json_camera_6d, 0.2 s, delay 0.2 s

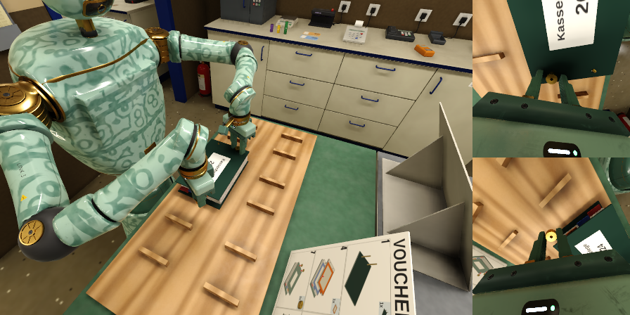R -101 111 588, -2 70 71, -57 -59 57, 21. L 7 -35 775, -2 70 71, -67 -54 51, 33. Base. Camera 609, 2 -70 -72
{"right": {"position": [-0.101, 0.111, 0.588], "rotation": [-0.820, 0.397, -0.412, -0.572, -0.595, 0.565], "gripper": 0.021}, "left": {"position": [0.007, -0.035, 0.775], "rotation": [-0.739, 0.472, -0.481, -0.674, -0.536, 0.509], "gripper": 0.033}, "base": [0.000, 0.000, 0.000]}

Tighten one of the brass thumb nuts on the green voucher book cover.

{"right": {"position": [-0.101, 0.111, 0.587], "rotation": [-0.820, 0.397, -0.412, -0.572, -0.594, 0.565], "gripper": 0.014}, "left": {"position": [0.006, -0.034, 0.774], "rotation": [0.076, 0.714, -0.696, -0.997, 0.044, -0.063], "gripper": 0.033}, "base": [0.000, 0.000, 0.000]}
